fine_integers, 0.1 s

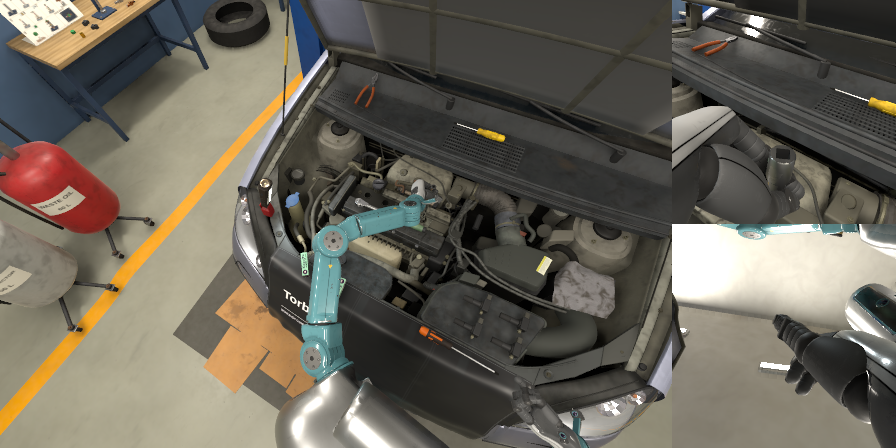R 463 -79 1296, 30 42 85, -75 65 -6, 0, tips 65 96 80, 23 80 105, 5 84 111. L 723 530 1021, 77 -17 -62, -21 -98 0, 0, tips 10 -43 122, 19 -47 124, 3 -51 124. Base. Camera 137 110 2006, 19 44 -88, 87 -50 -7
46290,-7938,129559,-2860,4835,8179,0,6479,9584,7983,2306,8009,10482,491,8433,11112,72285,52983,102126,27257,-2914,13271,0,1047,-4252,12218,1856,-4653,12403,339,-5098,12384,0,0,0

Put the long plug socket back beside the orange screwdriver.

46099,-7922,129623,-2867,4822,8177,0,6444,9549,7984,2292,8069,10497,495,8480,11146,72387,53188,102529,27288,-2888,13312,0,1869,-6604,11118,1950,-3380,11773,439,-4348,12034,-8,4,4
